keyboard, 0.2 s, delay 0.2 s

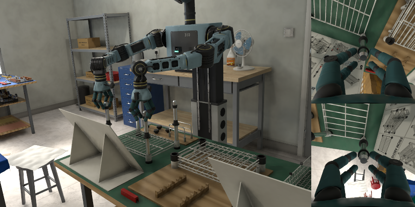R -300 395 1479, 0 100 0, -59 0 -81, 27, tips 18 -22 131, 19 22 131, -19 21 131, -19 -21 131. L -83 396 1235, 0 100 0, 90 0 -44, 27, tips 19 22 131, 19 -21 131, -19 -21 131, -19 22 131. Base. Camera 627, -2 26 96, 100 7 0

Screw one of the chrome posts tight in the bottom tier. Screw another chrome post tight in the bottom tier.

R> d2 s8 q26 L> d8 w4 q26
